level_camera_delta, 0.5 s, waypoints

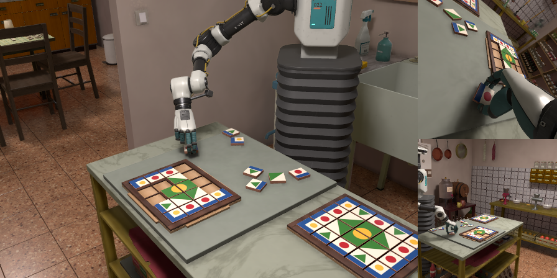R -90 705 1360, 0 100 0, 15 0 -99, 46, tips 15 17 124, 23 78 126, 6 78 125, -10 40 61, -21 39 56. Base. Camera 751, -1 45 90, 100 3 0

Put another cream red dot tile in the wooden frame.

R512469434500482500485t501512498i499493499m500494499r500500497l500501497 B500500500
